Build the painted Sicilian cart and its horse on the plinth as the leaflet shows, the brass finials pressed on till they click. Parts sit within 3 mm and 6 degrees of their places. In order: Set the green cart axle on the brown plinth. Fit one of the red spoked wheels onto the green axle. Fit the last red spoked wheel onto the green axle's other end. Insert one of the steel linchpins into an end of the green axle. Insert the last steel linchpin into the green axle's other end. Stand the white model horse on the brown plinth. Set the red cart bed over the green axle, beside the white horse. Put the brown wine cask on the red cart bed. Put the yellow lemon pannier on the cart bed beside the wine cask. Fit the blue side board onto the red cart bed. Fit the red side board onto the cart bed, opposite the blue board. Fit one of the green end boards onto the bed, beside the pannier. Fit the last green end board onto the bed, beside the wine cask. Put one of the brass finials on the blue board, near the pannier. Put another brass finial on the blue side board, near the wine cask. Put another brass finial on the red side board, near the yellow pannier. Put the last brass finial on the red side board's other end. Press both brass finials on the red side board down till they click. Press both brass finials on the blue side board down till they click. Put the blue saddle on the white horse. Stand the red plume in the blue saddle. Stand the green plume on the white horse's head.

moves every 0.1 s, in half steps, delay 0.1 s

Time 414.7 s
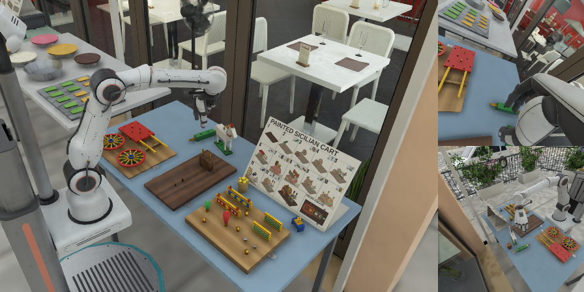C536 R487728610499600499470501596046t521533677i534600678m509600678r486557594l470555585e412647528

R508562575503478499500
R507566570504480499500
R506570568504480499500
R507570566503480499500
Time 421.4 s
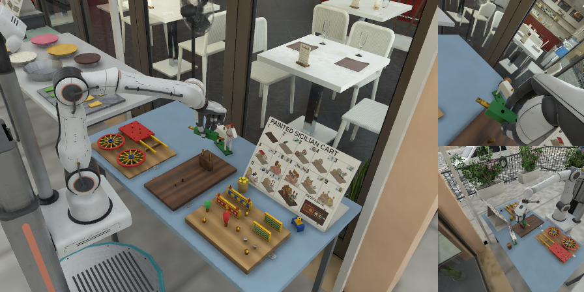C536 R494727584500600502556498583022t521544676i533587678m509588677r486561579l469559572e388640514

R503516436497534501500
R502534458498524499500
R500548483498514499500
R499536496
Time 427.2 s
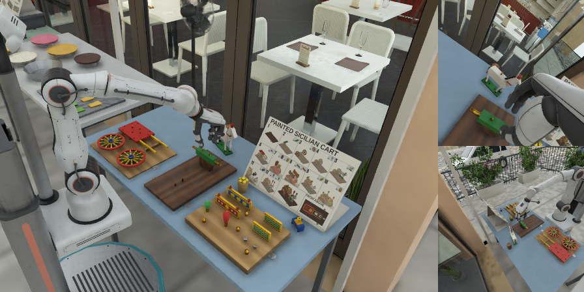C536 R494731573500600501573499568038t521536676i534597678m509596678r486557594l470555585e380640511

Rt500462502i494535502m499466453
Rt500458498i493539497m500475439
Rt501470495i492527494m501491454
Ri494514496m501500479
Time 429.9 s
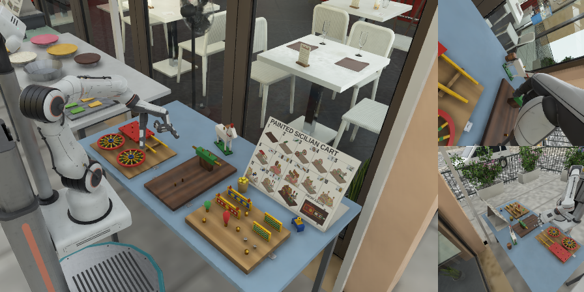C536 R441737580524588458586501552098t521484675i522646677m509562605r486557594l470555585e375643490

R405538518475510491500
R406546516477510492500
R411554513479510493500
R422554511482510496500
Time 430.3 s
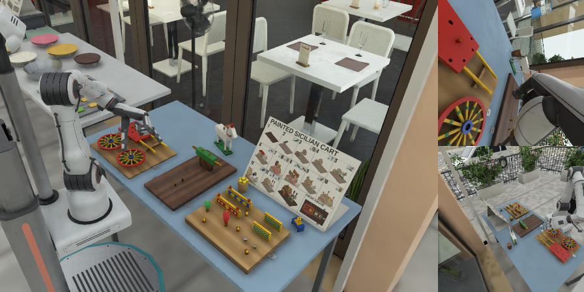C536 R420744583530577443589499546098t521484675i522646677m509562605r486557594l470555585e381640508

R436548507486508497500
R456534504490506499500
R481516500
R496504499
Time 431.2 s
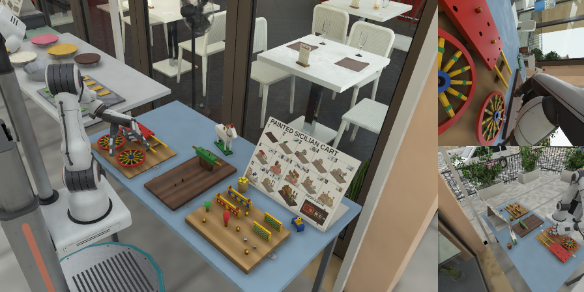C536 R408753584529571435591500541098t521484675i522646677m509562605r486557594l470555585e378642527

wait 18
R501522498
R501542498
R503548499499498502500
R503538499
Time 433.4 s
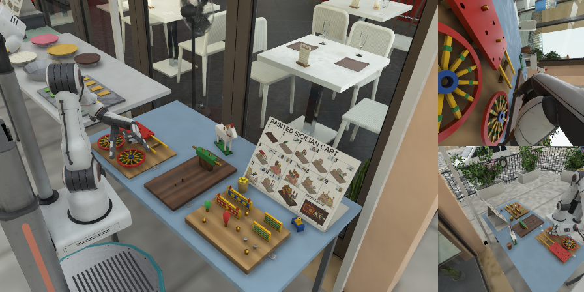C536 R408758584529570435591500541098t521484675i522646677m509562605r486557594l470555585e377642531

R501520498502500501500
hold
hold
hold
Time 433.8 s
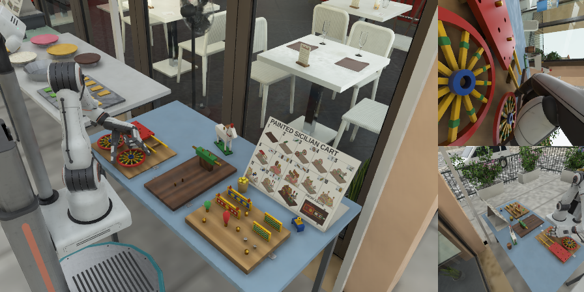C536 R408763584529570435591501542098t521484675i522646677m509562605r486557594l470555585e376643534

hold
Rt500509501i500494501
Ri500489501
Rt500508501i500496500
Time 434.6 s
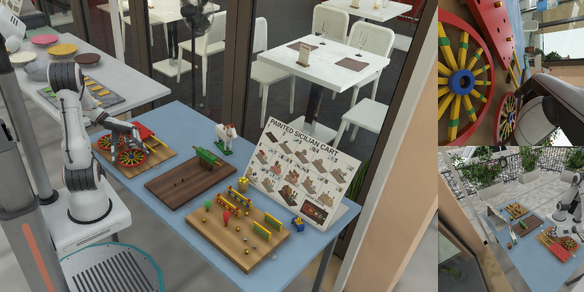C536 R408763584529571435591501542088t521492677i522641679m509562603r486557592l470556583e377643534

Rt501519503m500500495r500500496l501501496
R501492498t501521503i500488502r500500496
R501474498t501519503i500486503m500500496r500500496l501501497
R503462499m500500496r499501496l500501497
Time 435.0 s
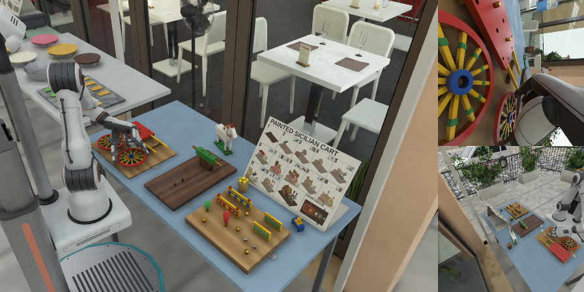C536 R408762584529571435591501542086t521494677i522640679m509562597r487557587l470557578e377643533

R503458499
R500468500t500516502i500484503m500500496r500501496l500501497
R500484500
Rt500517502m500501497r500501497l500501497
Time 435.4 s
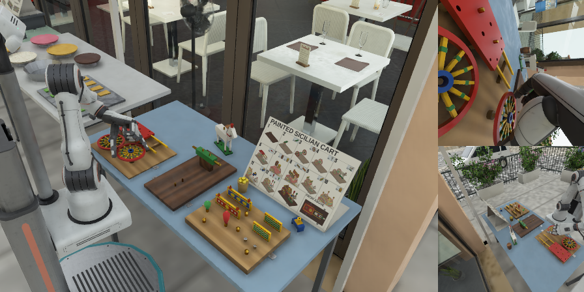C536 R408754584529571436591501542086t521494677i521640679m509562592r486558582l470558575e378642528

hold
R501500496m500502498r499502499
R501486496502500501500
R501460498503500503500
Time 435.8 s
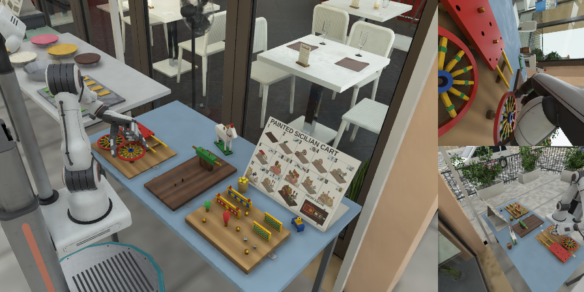C536 R408754584529571435591501542087t521494677i521640679m509564589r486559580l469559573e378642528

R501430498505498504500r500502499
R501408496507498505500
R501398496507498505500
R501394498507500505500
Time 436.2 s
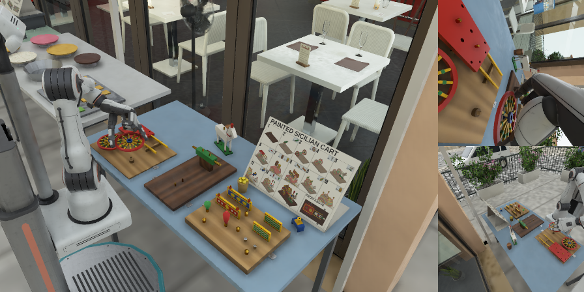C536 R408738584527575440590502543087t521494677i521640679m509565589r486561580l469559572e380640516

R503396499507500505500
R503396497506498506500
R504394495506498506500
R508394494507498505500
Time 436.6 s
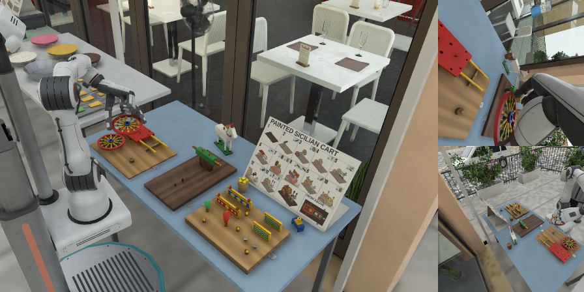C536 R408716584524580445590503544087t521494677i521640679m509565589r486561580l469559572e383641502

R522398491510498508500
R541406485515498512500
R561420477520496515500
R576446471523496514500
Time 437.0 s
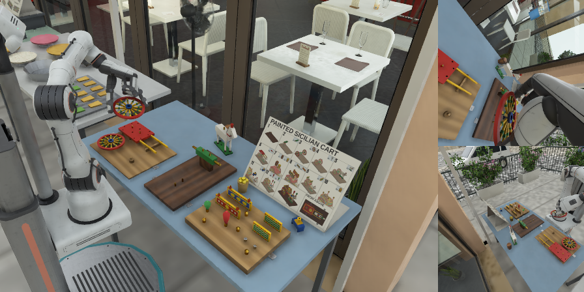C536 R414695582519587455588505547087t521494677i521640679m509565589r486561580l469559572e383642491

R583466470523496514500
R578482472521496512500
R572492475522496510500
R568498475520496509500
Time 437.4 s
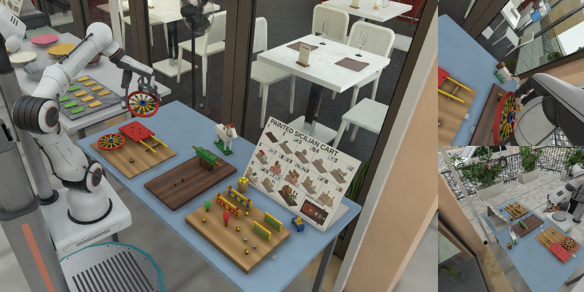C536 R431689577508595469586509550087t521494677i521640679m509565589r486561580l469559572e374646480

R568498475520496509500
R567500477520496509500
R569500478520498509500
R570500476518498508500
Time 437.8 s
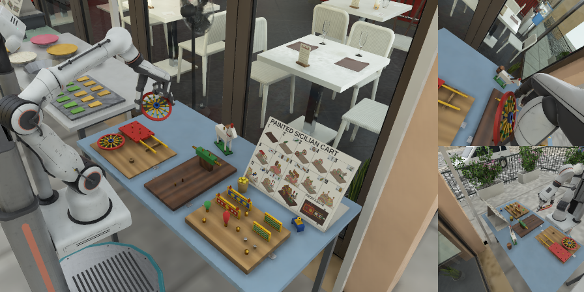C536 R445689573499599483583510554087t521494677i521640679m509565589r486561580l469559572e360648482

R571500474518498508500
R572502476520498509500
R579502475521498512500
R582502471523496512500
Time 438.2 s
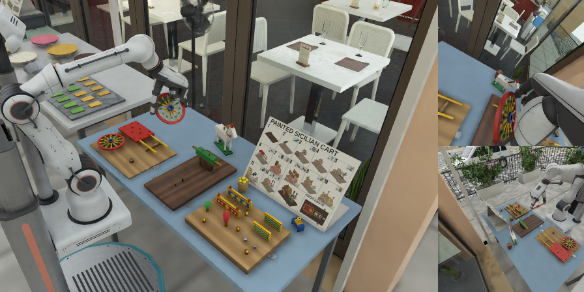C536 R460688569491600497581509558087t521494677i521640679m509565589r486561580l469559572e355646494

R590502468524496515500
R600502463526496516500
R606504463528496516500
R606506463528496518500
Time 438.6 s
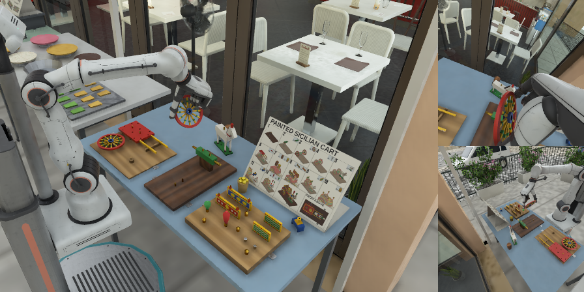C536 R479688563478596515578507563087t521494677i521640679m509565589r486561580l469559572e367641508

R604510464527496520500
R601516465527496520500
R599532467528496518500
R588554472526496517500
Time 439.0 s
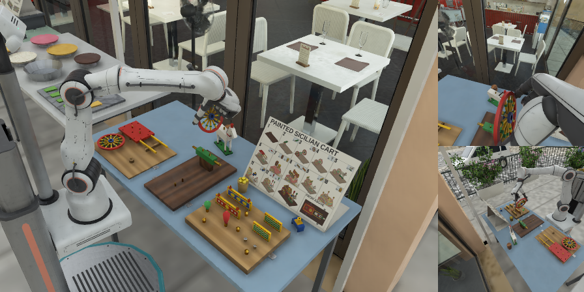C536 R501690556464587533574505567087t521494677i521640679m509565589r486561580l469559572e396641511

R567574479522498516500
R543592485517498512500
R522602493512500508500
R507606498509500505500
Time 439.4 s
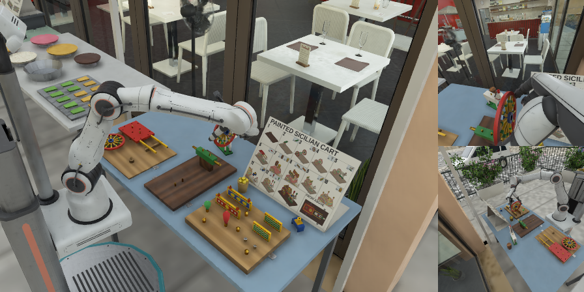C536 R515706552454577544572503570087t521494677i521640679m509565589r486561580l469559572e419648507

R499606502505500504500
R497608501503500503500
R496606501504500501500
R496602501506500502500
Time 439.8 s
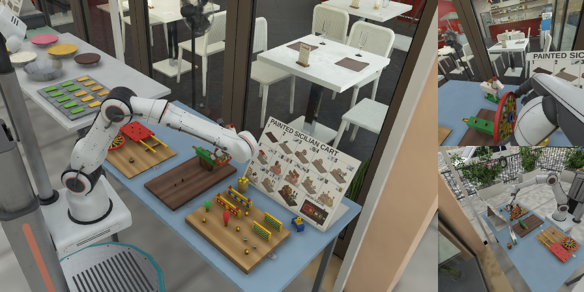C536 R515729552451573548571502570087t521494677i521640679m509565589r486561580l469559572e426653506

R497592501503500503500
R498576499501500503500
R496546499
R496520499501502498500
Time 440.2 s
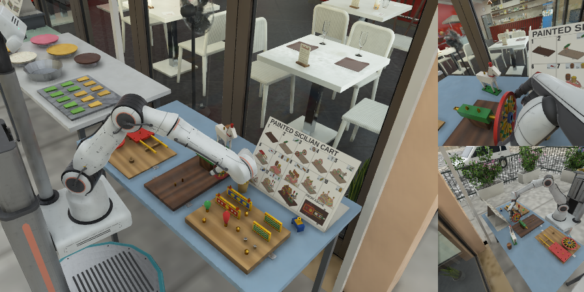C536 R515748552449571549571502571087t521494677i521640679m509565589r486561580l469559572e434658505

hold
R497496501
hold
hold
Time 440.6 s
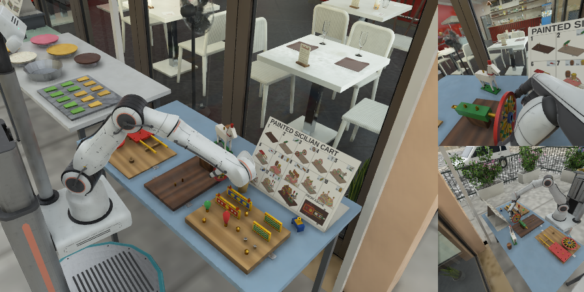C536 R515749552450571550571501570087t521494677i521640679m509565589r486561580l469559572e435658505

hold
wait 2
R491500501500502500500
R487502502502504501500
R489500502
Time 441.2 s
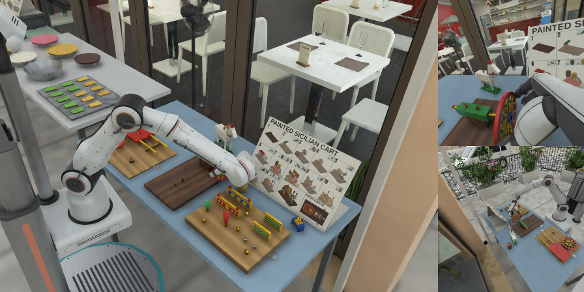C536 R514750552451571550572501569087t521494677i521640679m509565589r486561580l469559572e434658505

R490498503
R491498507
R490498509
R488498509
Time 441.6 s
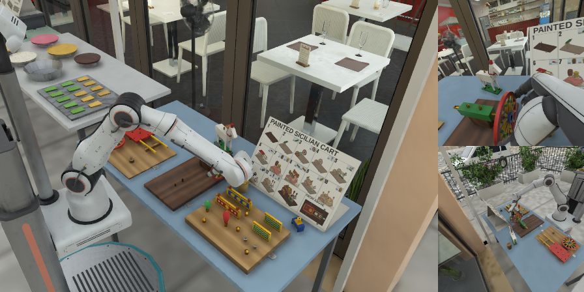C536 R512750554451570551573500569087t521494677i521640679m509565589r486561580l469559572e433657505

R488498509
R488498511
R487498512
R484498516
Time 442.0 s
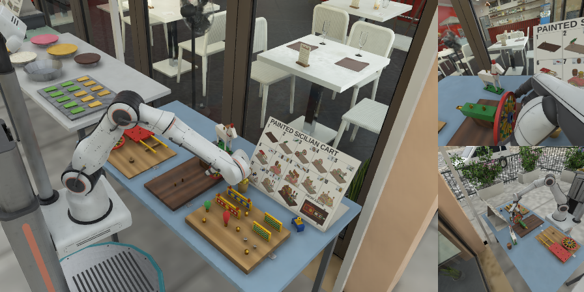C536 R510750556451571551573501569087t521494677i521640679m509565589r486561580l469559572e431656506

R483498517
R484498516
R487498512
hold
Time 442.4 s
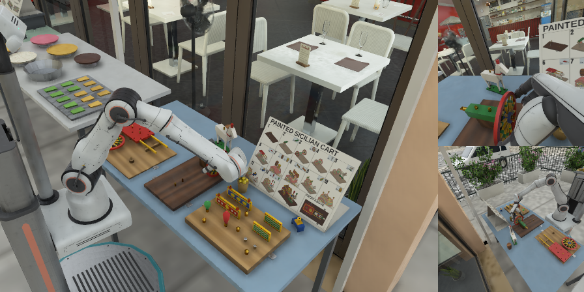C536 R507750559451571551573501569087t521494677i521640679m509565589r486561580l469559572e429654507

R497498501
R498498499
hold
Rt500513502i500489502
Rt500504501i500496501
Rt500499500i500501500
Rt500499500i500501500
Rt500498500i500501500
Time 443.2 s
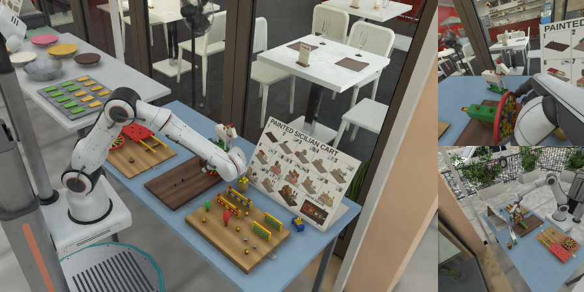C536 R507750560451570551573501569089t521493677i521642678m509565589r486561580l469559572e428654508

Rt500498500i500501500
Rt500497499i500503499
Rt500499500
Rt500498499m500498505r500499502l500499502
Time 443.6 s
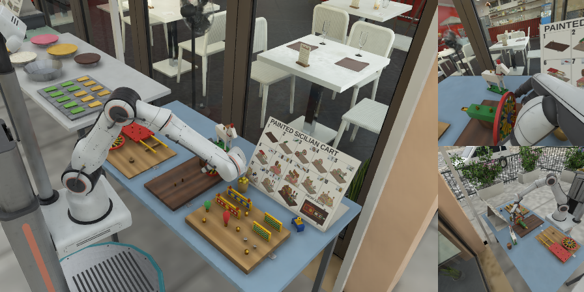C536 R507750560451570551573501569093t521490677i521644678m509565589r486561580l469559572e428654508

Rt500498500m500499508r500499505l501497507
Rm500499508r500498505l500498505
Rt501498500m500500509r500498509l501497505
Ri501501500m500499507l501498504
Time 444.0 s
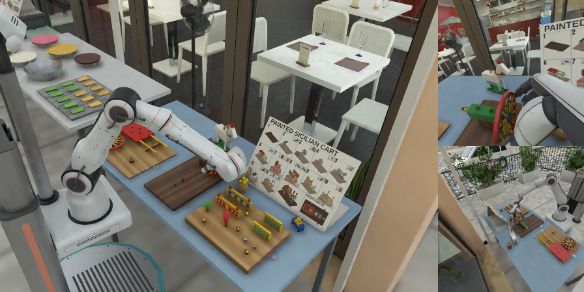C536 R507750560451570551573501569095t521487676i521646677m509563597r486559584l469557578e428654508

Ri500501500m500499506r500499507l501498504
R501496498r500500503l501500503
R507486492r500499502
R515472482t500499500l500501502
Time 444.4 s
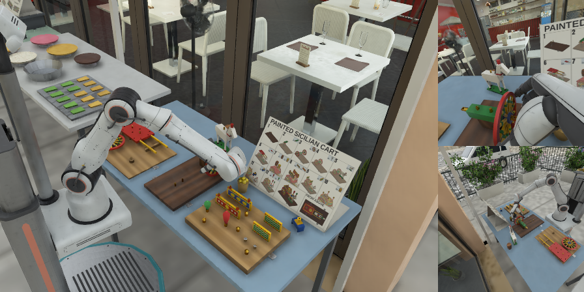C536 R507749560451570551573501569096t521486676i521646677m509562605r486558593l470554582e428654507

R523454472t500498499i500503499
R516446472498496499500
R483442494498490499500
R444442521499484497500
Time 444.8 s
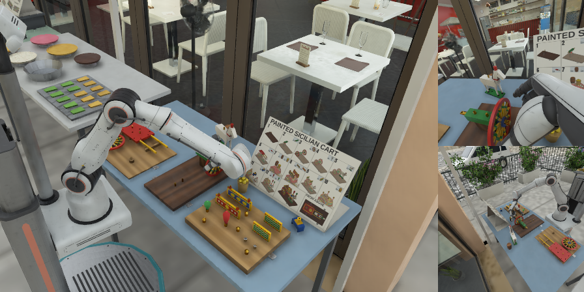C536 R511741555451571551572501569099t521484675i521647677m509562605r486557593l470555584e428654506

R419446537499480496500
R408452544499478497500
R408460546500476500500
R406466545501476498500
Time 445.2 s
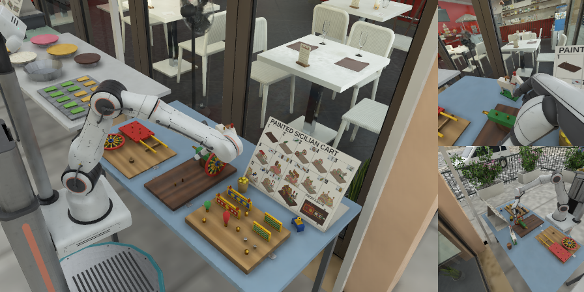C536 R496730561447573543563500578099t521484675i521647677m509562605r486557593l470555584e416647509

R406476545501476498500
R403482549501476498500
R400488550499476497500
R401494548499474497500
